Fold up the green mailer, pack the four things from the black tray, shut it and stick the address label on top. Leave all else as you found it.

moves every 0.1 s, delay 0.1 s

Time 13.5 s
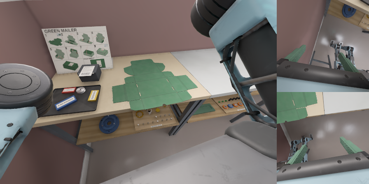C548 R610540311500600501595500530110e536498297 L386554232499600500596501529110e438535277 E483547

hold
B501498500
B502494499
B505489497
B507483496
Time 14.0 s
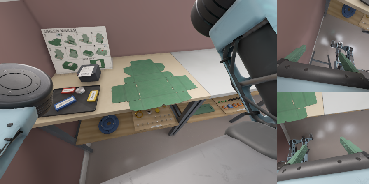C548 R610539311501600501595499530110e535498297 L386554232499600500596501529110e438535276 E483547

B509477495
B511473494
B513469493
B514467493
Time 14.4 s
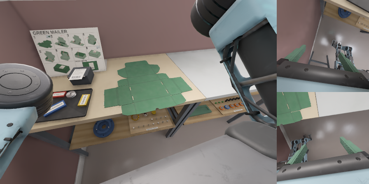C548 R610540311500600501595499530110e534498296 L386554232499600500596501529110e436535275 E483547

B514466493
B514465492
B514465492
B513466492
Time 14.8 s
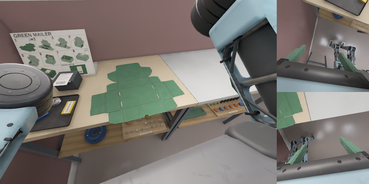C548 R610540311500600501595499530110e534498295 L386554232499600500596501529110e436535275 E483547

B513469493
B512472494
B510476495
B508481496
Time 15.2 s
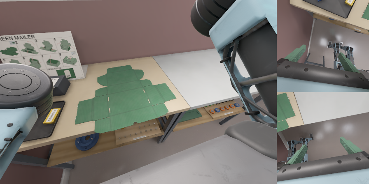C548 R610540311500600500595500530110e534498296 L386554232499600499596501529110e437535275 E483547

B505487497
B503492498
hold
hold
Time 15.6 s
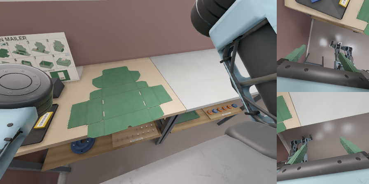C548 R610540311500600500595500530110e535498297 L386553232499600500596501529110e438535277 E483547

hold
E512499
E538497
E570495
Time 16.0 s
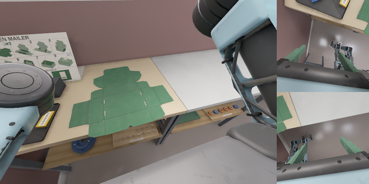C548 R612540308500600501596500528110e537498296 L386554235499600500596501527110e439535278 E484547

E592493
E595493
E576494
hold
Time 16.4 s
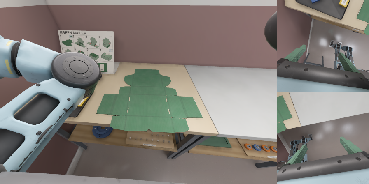C546 R634540261501600500600500491110e560499277 L397554275499600500600501490110e463536296 E506545

hold
hold
hold
hold
hold
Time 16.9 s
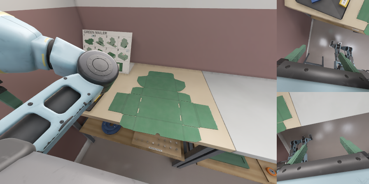C546 R637541246501600500598500480110e566499269 L403555285499600500598501479110e471536299 E512545

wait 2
L499500499
L497499498498501501500
L495498496496502502500e495503502
L493497494495503503500e492508504
L491496492494503503500e490508505
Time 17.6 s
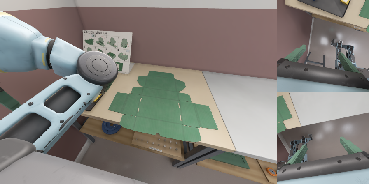C546 R637541246501600500598500480110e566499269 L401554284497600496597502477110e470536300 E512545

L489495491493504503500e490507505
L488494489491505504500e488509505
L486492486488505504500e486512506
L486490485486505504500e482516507
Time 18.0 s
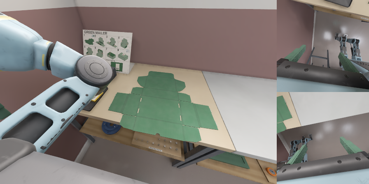C546 R637541246501600500598500480110e566499270 L397551280491598484596504471110e465540302 E512545

L485487484485506504500e481517507
L486484482483506504500e479518506
L487480481481506503500e477517505
L488477480479506502500e474518504
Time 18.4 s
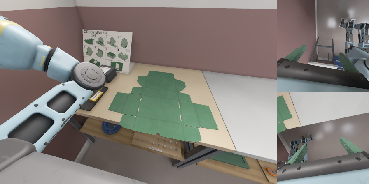C546 R637540246501600500598500480110e566499269 L390545272483591462592501462110e456547305 E512545

L490474481477505501500e472521503
L493471482475504500500e470523502
L498468484473502499500e469524500
L502464487472500497500e466524498
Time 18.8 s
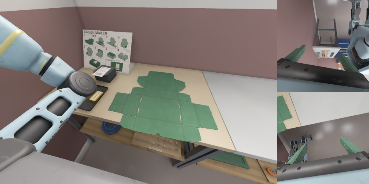C546 R637541246500600500598500480110e566499269 L387532264479571433589487457110e444555306 E512545

L507462492471498495500e464523495
L513460497470495494500e463524493
L519460504470492493500e461524490
L524463511471489492500e460522488
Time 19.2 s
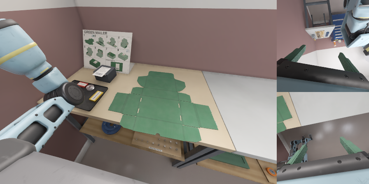C546 R637541246500600500598500480110e566499269 L391515262487537408589464473110e429565304 E512545

L530467519472485492500e461520485
L536472529473481492500e461518483
L541479537476477492500e461514482
L546489545479475494500e464511482
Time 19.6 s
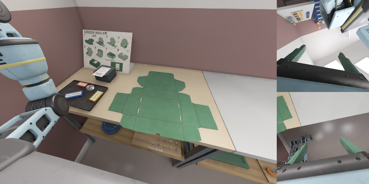C546 R637541246501600500598500480110e566499269 L406502272514496401585449514110e412574298 E512545

L551499551483473496500e468506483
L556510556488472499500e473502486
L560521556494474502500e481497492
L563528550500478505500e491493498
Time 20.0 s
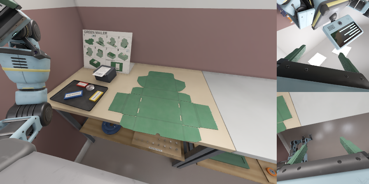C546 R637540246501600500598500480110e566499269 L432505298554474420566454559110e397576291 E512545

L564531541505483507500e500490504
L563531533509487508500e506487509
L562531526512490509500e510486512
L560532520514493509500e513484513
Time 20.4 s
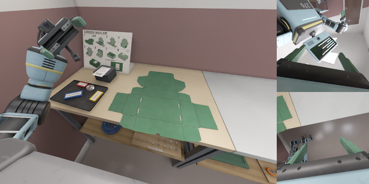C546 R637541246501600500598499480110e566499269 L459520314572490431558453567110e399571294 E512545

L558534517515495510500e514483513
L553536515517496511500e514481513
L547539514519497512500e514481512
L541540513520498512500e514481510
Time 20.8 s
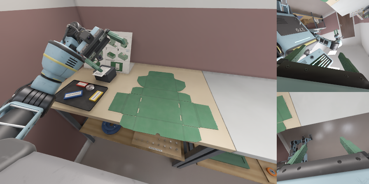C546 R637540246501600500598499480110e565499269 L480534320575515435562448559110e404566298 E512545

L535542514520500512500e514481509
L529542514520501513500e513480509
L522542515521502513500e512480508
L515539516521503513500e511481506
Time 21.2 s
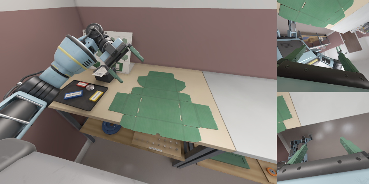C546 R637541246501600500598500480110e565499269 L494553327568547444572445542110e410558302 E512545

L509537518520504513500e512482506
L503536519520505514500e510482505
L498532520519505514500e509482504
L494528521518506513500e508483503
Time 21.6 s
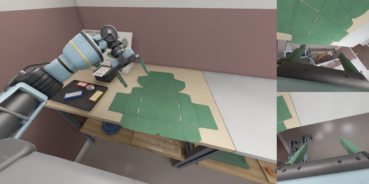C546 R637540246501600500598499480110e565499269 L496569335552574458585452521110e415550305 E512545

L491525521517506513500e507485502
L489522521516506513500e507485502
L486517522514507512500e507486501
L484514521513507512500e506486501
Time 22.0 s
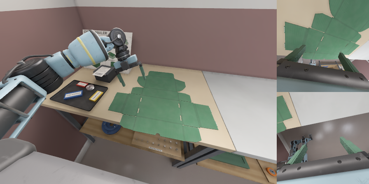C546 R637540246501600500598499480110e566499269 L492580344532591475594467501110e418543306 E512545

L485511519512506511500e504487500
L485509518511505510500e503488500
L485506517509505510500
L486505515508505509500
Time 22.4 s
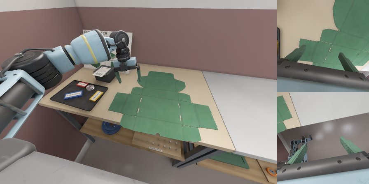C546 R637541246501600500598500480110e566499270 L485585353515598489598484488110e421538306 E512545

L488503513507504507500
L489502511506503506500e503492501
L491500509504502506500
L494499506503502504500
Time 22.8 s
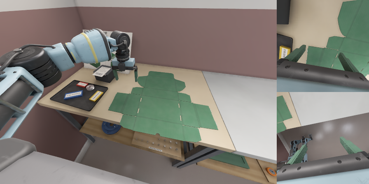C546 R637541246501600500598500480110e566499270 L479586358503600498598496481110e422535306 E512545

L496500504502502502500
L497500502501501501500
hold
hold
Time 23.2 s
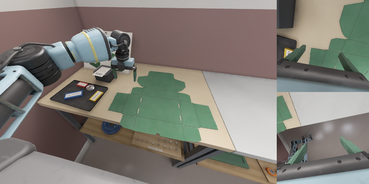C546 R637541246501600500598500480110e566499270 L478586360500600500598500479110e423534306 E512545

hold
hold
L501500500
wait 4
R500501499499500500500
R501502496498499500500
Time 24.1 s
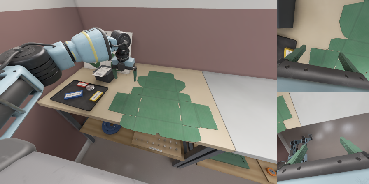C546 R637541246501600500598499480110e566500270 L478586360500600500598500479110e423534306 E512545

R501502494496498501500
R502503491495498501500
R502505488493498501500
R502506485491497502500e507513506
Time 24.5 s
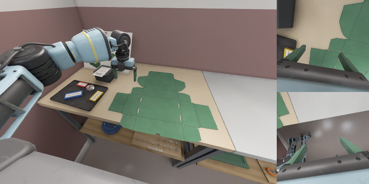C546 R638542242499600492599499483110e567501271 L478586360500600500598500479110e423534306 E512545

R502505483490496502500e508514506
R502505480488496503500e508514506
R502504477486495504500e510516506
R502504475485495505500e512518506
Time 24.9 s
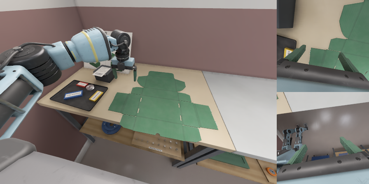C546 R639544234496597477599501489110e570506272 L478586360500600500598500479110e423534306 E512545

R502502474484494506500e511519506
R501499471482494507500e513522506
R500496470481494508500e513525506
R500493469480494510500e514526505
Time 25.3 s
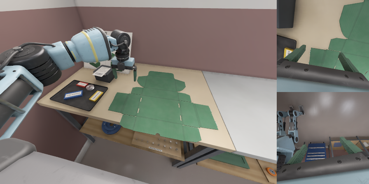C546 R639544222490587452600509496110e575514275 L478586360500600500598500479110e423534306 E512545

R499490469479494512500e514527504
R498486469477495514500e516530503
R497481471476496515500e515533502
R496476474476497517500e516535500
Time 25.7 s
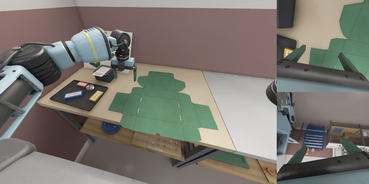C546 R639539209480564426596528498110e581526277 L478586360500600500598500479110e423534306 E512545

R496472478476498519500e517538498 L500501500
R495467483475500521500e516538496
R494464489475503523500e517538493
R494461495474505524500e516539491
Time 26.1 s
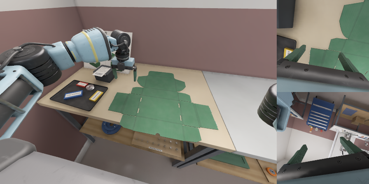C546 R637526200468525409584552485110e588542276 L478586360500600500598500479110e423534306 E512545

R494458503474508525500e516541488
R494457513474512525500e516541485
R495458522474515525500e517541481
R497461532474519524500e516541478
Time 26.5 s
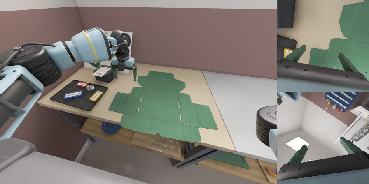C546 R634507203455475414555567451110e595559271 L478586360500600500598500479110e423534306 E512545

R498465542475522522500e516539475
R498468550474525519500e516538472
R495464556472523512500e522534465
R490461563470520505500e528528458
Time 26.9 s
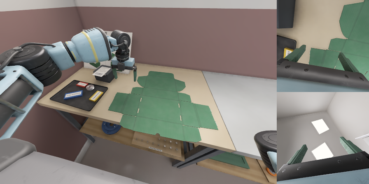C546 R633492223445432451513552415110e602576261 L478586360500600500598500479110e423534306 E512545

R486467574469520502500e529522455
R484483586468521500500e528518453
R483502595468523497500e526514451
R483522600468525494500e525508449
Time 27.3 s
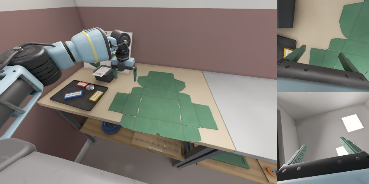C546 R626481258439421504482509402110e614586242 L478586360500600500598500479110e423534306 E512545

R483536596474530488500e524499453
R484542587483538477500e524489460
R488546577490542467500e524481465
R494554568493540460500e523477467
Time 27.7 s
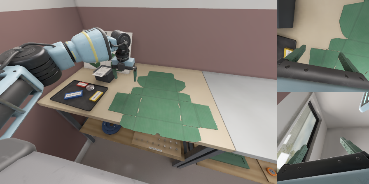C546 R619497298439446558435491424110e625586223 L478586360500600500598500479110e423534306 E512545

R502563557495536454500e521475468
R506568547497530451500e518474471
R495561537497515460500e509483490
R477552532495499473500e500494513
